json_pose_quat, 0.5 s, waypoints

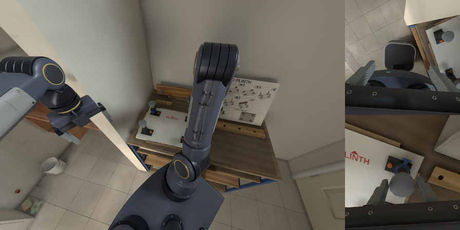R 256 -513 136, 0 0 -100, -59 -81 -1, 57. L 377 -15 366, 0 0 -100, 0 -100 0, 110. Base. Head -46 52. Camera 24 -56 727, 42 -44 -79, -73 -69 0
{"right": {"position": [0.256, -0.513, 0.136], "rotation": [0.003, -0.951, 0.309, -0.001], "gripper": 0.057}, "left": {"position": [0.377, -0.015, 0.366], "rotation": [0.001, -1.000, 0.000, 0.001], "gripper": 0.110}, "base": [0.000, 0.000, 0.000], "head": [-0.811, 0.909]}

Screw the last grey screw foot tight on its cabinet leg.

{"right": {"position": [0.256, -0.512, 0.136], "rotation": [0.001, -0.987, -0.163, -0.001]}, "left": {"rotation": [0.000, -1.000, 0.000, 0.000]}, "head": [-0.810, 0.908]}
